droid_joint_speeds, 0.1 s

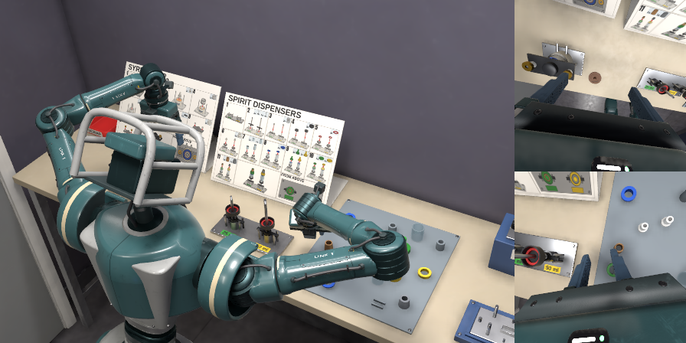R joints 111 59 -121 129 -115 54 56, 444 -189 977, 47 19 -86, 38 -92 0, 37. L joints 122 57 -108 92 -73 99 -147, 467 333 1122, 0 0 -100, 0 -100 0, 110. Torso joints 410. Base. Camera -631 -781 2175, 64 45 -62, 53 -85 -7

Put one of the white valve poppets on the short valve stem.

[0.05, 0.02, -0.24, -0.69, 0.47, -0.36, -0.85, 0.66, 0.03, -0.02, 0.02, -0.04, 0.02, 0.05, -0.02, 0.00, -0.024, 0.000, 0.000, 0.00]
